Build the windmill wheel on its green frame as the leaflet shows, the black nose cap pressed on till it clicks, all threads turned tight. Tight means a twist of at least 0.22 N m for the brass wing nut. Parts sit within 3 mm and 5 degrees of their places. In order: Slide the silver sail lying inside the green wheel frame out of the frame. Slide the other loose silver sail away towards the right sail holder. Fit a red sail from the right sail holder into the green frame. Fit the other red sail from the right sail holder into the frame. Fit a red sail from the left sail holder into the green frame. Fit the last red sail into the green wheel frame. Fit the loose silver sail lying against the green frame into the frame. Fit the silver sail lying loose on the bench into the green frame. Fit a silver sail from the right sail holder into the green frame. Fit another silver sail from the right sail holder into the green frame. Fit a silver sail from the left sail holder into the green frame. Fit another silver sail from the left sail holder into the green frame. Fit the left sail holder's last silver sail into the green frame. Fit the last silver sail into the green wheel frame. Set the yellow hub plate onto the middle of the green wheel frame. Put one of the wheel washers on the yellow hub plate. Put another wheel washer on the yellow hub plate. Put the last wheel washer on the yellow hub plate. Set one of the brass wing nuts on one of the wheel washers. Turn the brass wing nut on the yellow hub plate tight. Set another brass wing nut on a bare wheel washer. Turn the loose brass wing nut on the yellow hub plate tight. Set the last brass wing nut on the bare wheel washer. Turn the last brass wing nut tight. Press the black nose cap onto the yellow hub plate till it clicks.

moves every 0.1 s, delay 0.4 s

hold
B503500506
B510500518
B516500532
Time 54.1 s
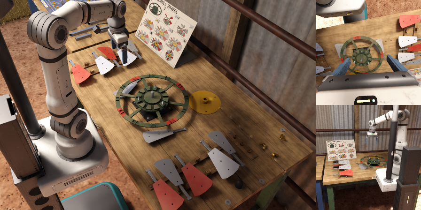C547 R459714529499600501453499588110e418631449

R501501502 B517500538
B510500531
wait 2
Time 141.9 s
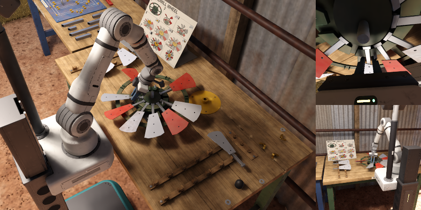C547 R472782529454589499504501400024e463652493

R500495500
R499490500
R496483505501501500500
R492479511500504501500
R484478523500507501500
R477481534500511502500
R469487546500515502500
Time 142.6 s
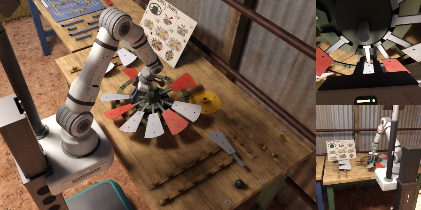C547 R472780529454589499504501400024e462651492

R464492554500517502500
R461496558501518502500
R460498559501519503500
R461499559501520503500
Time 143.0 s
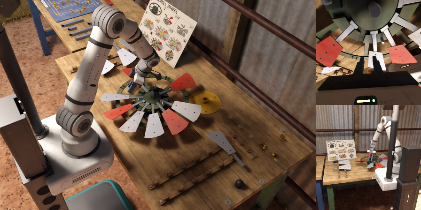C547 R467772537453588503495501400024e456648491

R461499559501520503500
R461499560502519502500
R461500559502519502500
R462501559502519502500
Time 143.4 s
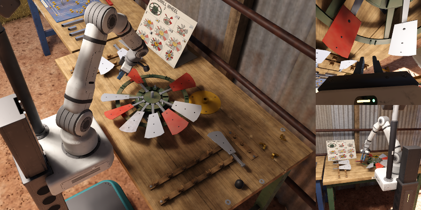C547 R452770560452587515472501404024e449649498

R462501560502519502500
R462502560502519502500
R463503559503519502500
R466507554503518502500
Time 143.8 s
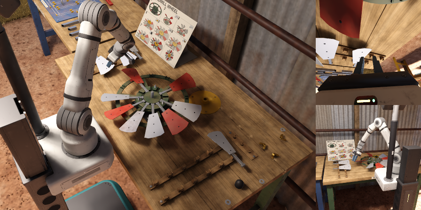C547 R437770583455585528448501415024e441652507

R470510548502516502500
R477515537502512501500
R485517526502509500500
R493516514501505500500
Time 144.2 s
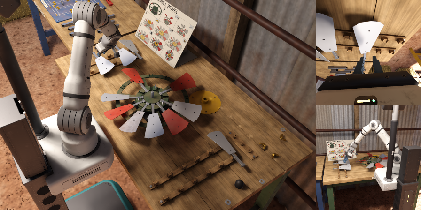C547 R422770607462583540428500431024e432658516

R497513506
hold
hold
R501500499
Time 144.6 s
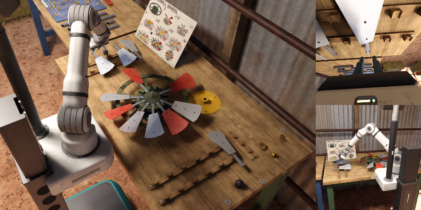C547 R412775623468582548417500445024e425666525

hold
hold
R500503500
R500506500
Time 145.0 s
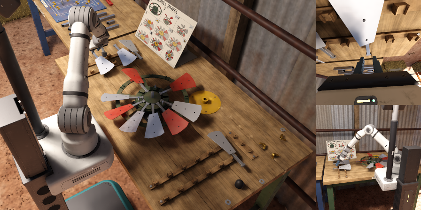C547 R411779624469581549416500446024e425668527

R500512500
R500516500
R500519500
R500519500
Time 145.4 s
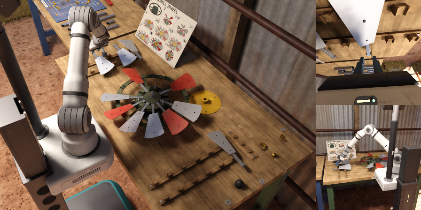C547 R411779624469581549416500446024e425668527

R500514500
R500508499
hold
hold
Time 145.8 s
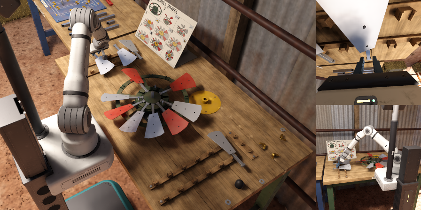C547 R411785624469581549416500446024e425672529

R500500500
hold
hold
R500499500500500500476
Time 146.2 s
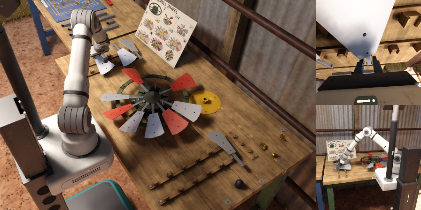C547 R411789624469581549416500446024e425674531

hold
hold
R500500500
hold
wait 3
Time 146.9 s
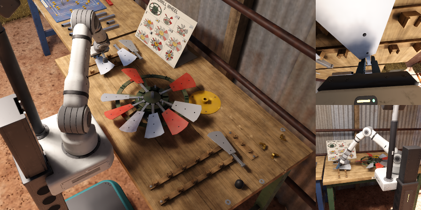C547 R411789624469581549416500446012e425674531

R500495500
R500490499500501500500
R503479496498503501500
R507472490494506503500
R515465481488513505500
R522464471482520506500
